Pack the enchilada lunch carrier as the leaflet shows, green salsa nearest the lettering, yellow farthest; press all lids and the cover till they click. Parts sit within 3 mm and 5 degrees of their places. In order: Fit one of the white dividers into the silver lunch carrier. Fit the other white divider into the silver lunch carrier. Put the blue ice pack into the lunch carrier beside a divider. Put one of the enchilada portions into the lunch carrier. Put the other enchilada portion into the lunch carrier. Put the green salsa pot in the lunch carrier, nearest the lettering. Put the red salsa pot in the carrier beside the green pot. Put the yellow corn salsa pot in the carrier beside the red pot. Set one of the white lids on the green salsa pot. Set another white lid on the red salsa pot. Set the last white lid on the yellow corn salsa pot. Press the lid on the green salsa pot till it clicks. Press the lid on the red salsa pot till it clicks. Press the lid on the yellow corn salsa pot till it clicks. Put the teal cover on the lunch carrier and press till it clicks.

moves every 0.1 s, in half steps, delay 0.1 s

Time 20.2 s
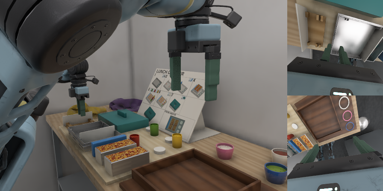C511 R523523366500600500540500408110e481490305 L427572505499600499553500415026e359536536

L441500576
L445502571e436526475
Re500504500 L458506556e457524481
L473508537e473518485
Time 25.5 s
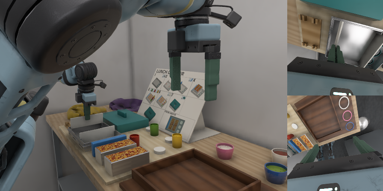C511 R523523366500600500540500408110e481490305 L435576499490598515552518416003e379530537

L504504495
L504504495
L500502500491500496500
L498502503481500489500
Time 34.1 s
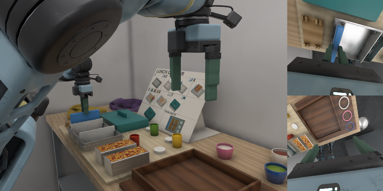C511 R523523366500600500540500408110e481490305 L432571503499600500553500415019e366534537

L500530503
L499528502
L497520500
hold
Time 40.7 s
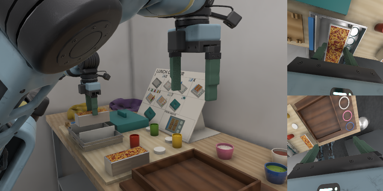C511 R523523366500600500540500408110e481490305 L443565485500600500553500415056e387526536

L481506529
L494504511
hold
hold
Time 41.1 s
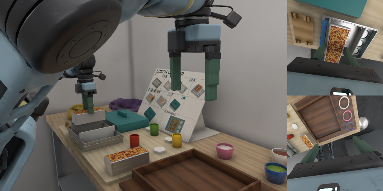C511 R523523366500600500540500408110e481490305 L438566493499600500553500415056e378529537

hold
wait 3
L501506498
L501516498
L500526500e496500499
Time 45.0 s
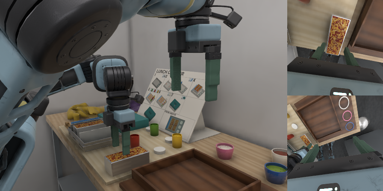C511 R524524366500600500540500408110e481490305 L480576415499600500553501415060e449519486

hold
hold
L500500500
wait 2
L512512511500500500512
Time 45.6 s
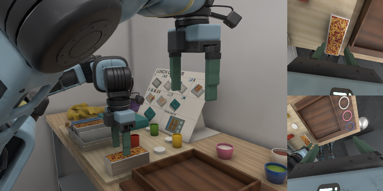C511 R523523366500600500540500408110e481490305 L480576415499600500553501415060e449519486

L522524521
L519526519
L512522511
L506514505
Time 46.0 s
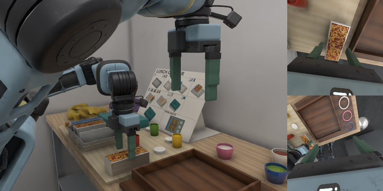C511 R524523366500600500540500408110e481490305 L483580418499600500553501415072e449522487

hold
hold
hold
L498500499500500500481
hold
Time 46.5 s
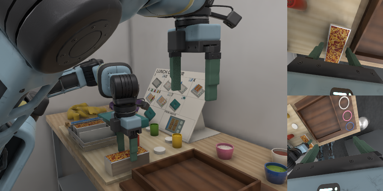C511 R523523366500600500540500408110e481490305 L484582419499600500553500415072e450523488

hold
hold
L498486503
L497464508500500500496
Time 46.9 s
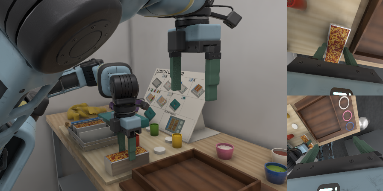C511 R523523366500600500540500408110e481490305 L484582419499600500553501415056e450523488

L487450525
L469448552e464466548
L454458573
L448472584
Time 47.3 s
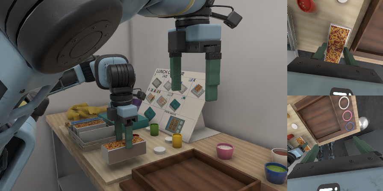C511 R524524366500600500540500408110e481490305 L481573425499600500553501415056e445518494

L447484585
L447488585
L447488585
L446488587e421500566
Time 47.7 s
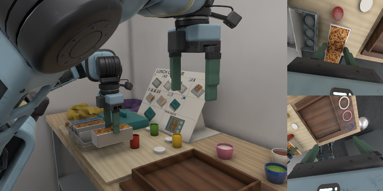C511 R524523366500600500540500408110e481490305 L469569444500600500553500415056e432518511

L446488587
L446488587
L447488585
L447490585
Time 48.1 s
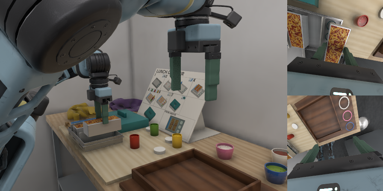C511 R523523366500600500540500408110e481490305 L457567463500600500553500415056e413520526

L455494574
L468502553
L482506531
L493502512
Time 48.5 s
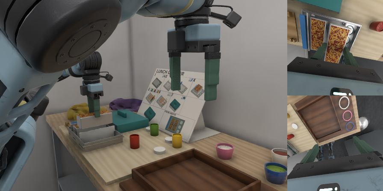C511 R523523366500600500540500408110e481490305 L447566478500600500553500415056e395524534

hold
hold
hold
hold
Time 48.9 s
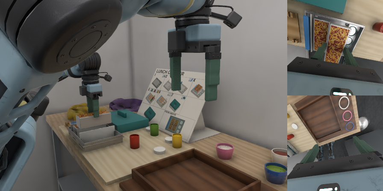C511 R523523366500600500540500408110e481490305 L447566480499600500553500415056e394525534

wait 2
L498508499
L497518500e494500501
L497526500
L500530500
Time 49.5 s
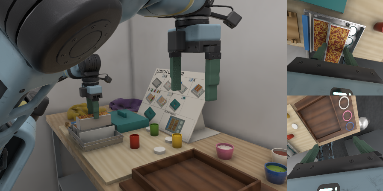C511 R523524366500600500540500408110e481490305 L446568480499600500553501415056e393525534

L500532500
L500530500
L500526500
L500518500
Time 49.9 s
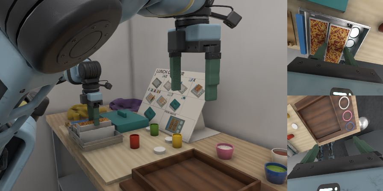C511 R523523366500600500540500408110e481490305 L446575480499600500553500415056e393528535

L500508500
hold
hold
hold
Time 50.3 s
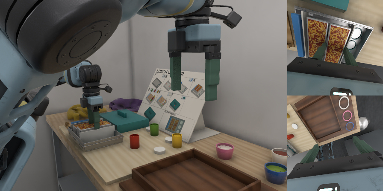C511 R523523366500600500540500408110e481490305 L446578480499600500553500415056e393530535

L500500500500500500510
L500500500500500500504
L507492500
L522478501
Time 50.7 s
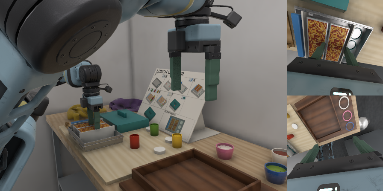C511 R523523366500600500540500408110e481490305 L446578480499600500553500415060e393530535

L546474504
L572482506
L588494508502498501500e565488476
L594498510e563490475
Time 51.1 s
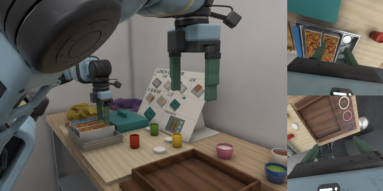C511 R523523366500600500540500408110e481490305 L459574481499600500553500415060e400528533

L594500510501498498500e563496472
L594502510e563498469
L594502510500498500500e563500465
L596500511e564502460
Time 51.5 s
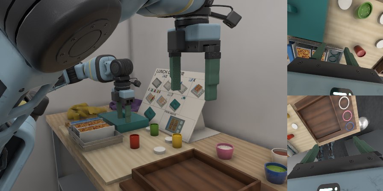C511 R523523366500600500540500408110e481490305 L480573483499600500554501416060e415526526

L594502510501498498500e562498456
L593504509
L578508508
L555514506
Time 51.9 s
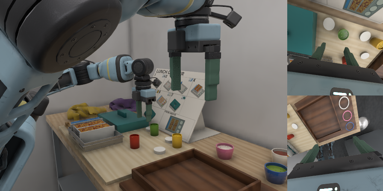C511 R523523366500600500540500408110e481490305 L500574485498600500555501417060e429526517

L530514503
L512508501
hold
hold
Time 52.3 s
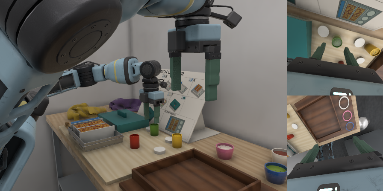C511 R523523366500600500540500408110e481490305 L506576486499600500555501417060e434528512

hold
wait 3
L511516506500498500492
L518530509
L515534506498500499500
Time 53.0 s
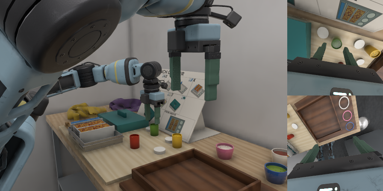C511 R523523366500600500540500408110e481490305 L508578486499600500556501417052e435529512

L507528500
L500516500
hold
hold
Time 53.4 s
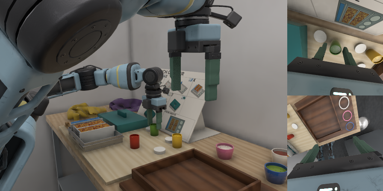C511 R523523366500600500540500408110e481490305 L509583487500600499556500417052e436532511

hold
L500500500500500500482
hold
hold
hold
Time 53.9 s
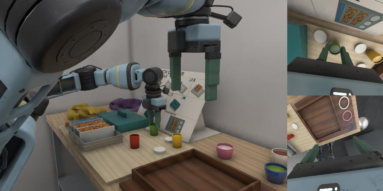C511 R523523366500600500540500408110e481490305 L509583487500600499556500417036e436532511

L500486500
L500462500500500500496
L491436496500498500500e495462496
L474420488500494500500
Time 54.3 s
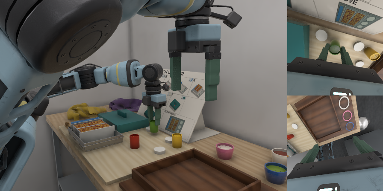C511 R524523366500600500540500408110e481490305 L509578487500600499556500417036e436530511

L449428478500486500500
L426456465499478502500
L411478462499470502500e454482536
L408492460500466500500e448484536
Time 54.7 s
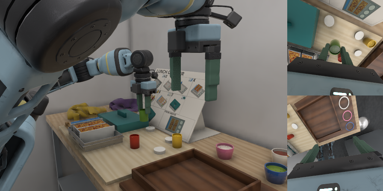C511 R523523366500600500540500408110e481490305 L496565481500600500566500425036e430523515

L408498460500464500500e452488532
L410500461499462502500e459490525
L410500461499462502500e462490522
L411500459499464502500e464488518
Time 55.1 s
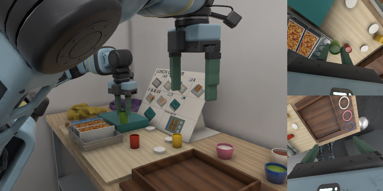C511 R523523366500600500540500408110e481490305 L476564473500600501584500446036e419520522

L409502458499464502500e467488515
L406506458499464502500e467490515
L410518461499468502500e472492511
L418540462499474502500
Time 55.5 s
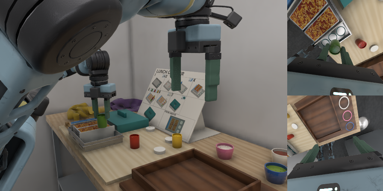C511 R523524366500600500540500408110e481490305 L455565464500600501596500471036e411517526

L440554471499484502500
L471554486
L492540497
L498518499
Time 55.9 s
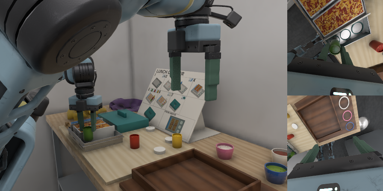C511 R523523366500600500540500408110e481490305 L445576459499600501598501480036e410519527

hold
hold
hold
hold
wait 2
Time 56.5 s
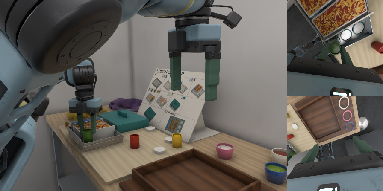C511 R523523366500600500540500408110e481490305 L445577459499600500598501480036e410521527

L500510500500498500500
L502522501502498501500
L500524500
L500520500
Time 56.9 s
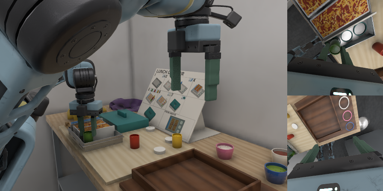C511 R523523366500600500540500408110e481490305 L445580459498600501598502481036e411522527

L500512500
hold
hold
L500500500
L500490500
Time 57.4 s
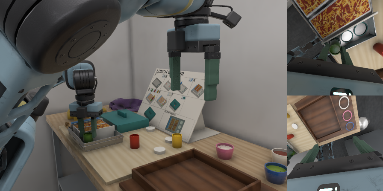C511 R523523366500600500540500408110e481490305 L445581459499600501598501481036e411523527

L500482500
L500478500
L500486500
hold
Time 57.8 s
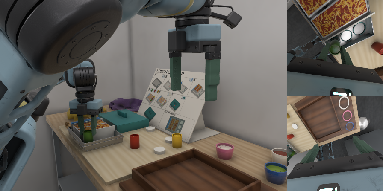C511 R523523366500600500540500408110e481490305 L445578459498600501598502481036e410521527

hold
hold
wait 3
L499510502503500500500
L498520506e501502498
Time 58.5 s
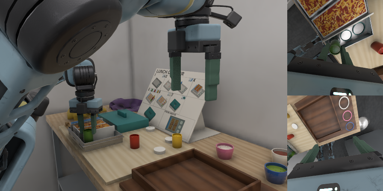C511 R523523366500600500540500408110e481490305 L445578459499600501598502481036e410521527

L499524504503498500500
L499520502
L498512499
hold
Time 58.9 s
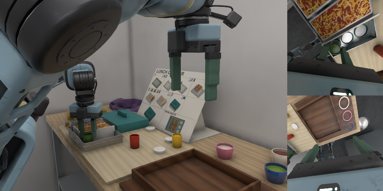C511 R523523366500600500540500408110e481490305 L445583460499600503598502482036e411522527

hold
L500502500500500500510
L500502500500500500505
hold
hold
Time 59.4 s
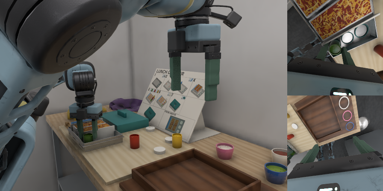C511 R523523366500600500540500408110e481490305 L445583460499600503598502482041e411522527

L502486501
L502460501
L517442497
L543438492
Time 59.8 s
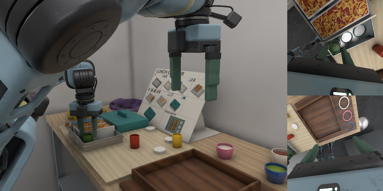C511 R523523366500600500540500408110e481490305 L445579460499600503598502482041e410521527

L570452489
L589478486497502500500e548490468
L598502485e557500463
L599512486e558506461
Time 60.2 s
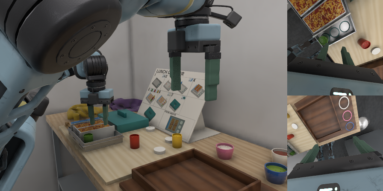C511 R523523366500600500540500408110e481490305 L459569458499600502598502481041e418516521

L598516485498500499500e558512458
L595520486e554512458
L581524488e544514463
L555528493
